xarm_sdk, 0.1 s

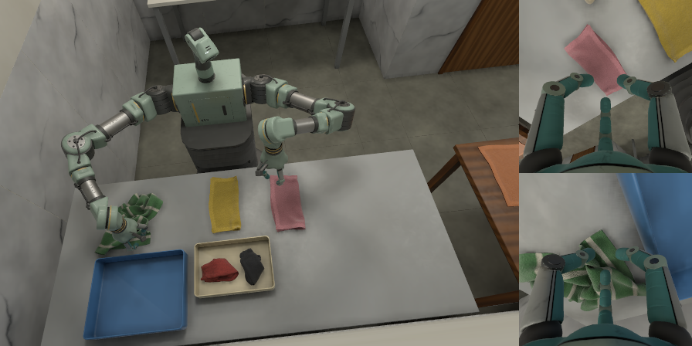R 557 -351 865, 0 0 -100, 50 -87 0, 36, tips 0 -26 146, 23 13 146, -22 13 146. L 428 227 1029, 16 1 -99, -17 -99 -3, 40, tips 0 28 147, 25 -14 147, -24 -14 147. Base. Camera 953 177 2029, -48 -1 -88, 9 99 -5
right.set_servo_cartesian([557.0, -350.6, 864.5, -180.0, -0.1, 30.0])
right.set_gripper_position(214)
right.move_thumb(0.0, -26.1, 146.5)
right.move_index(22.6, 12.7, 146.3)
right.move_middle(-22.4, 12.7, 146.2)
left.set_servo_cartesian([428.3, 226.7, 1028.9, -178.1, -9.3, -10.1])
left.set_gripper_position(241)
left.move_thumb(0.0, 28.1, 146.7)
left.move_index(24.7, -14.2, 146.5)
left.move_middle(-24.2, -13.9, 146.7)
base.move(0.0, 0.0, 0.0)

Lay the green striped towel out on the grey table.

right.set_servo_cartesian([555.8, -348.9, 846.7, -180.0, 0.0, 30.2])
right.set_gripper_position(215)
right.move_thumb(0.0, -25.7, 146.0)
right.move_index(22.9, 12.8, 146.4)
right.move_middle(-22.8, 12.8, 146.3)
left.set_servo_cartesian([428.5, 226.8, 1028.8, -178.1, -9.3, -10.1])
left.set_gripper_position(240)
left.move_thumb(0.0, 28.7, 146.5)
left.move_index(25.1, -14.5, 146.7)
left.move_middle(-24.0, -13.7, 146.7)
base.move(0.0, -0.2, 0.0)
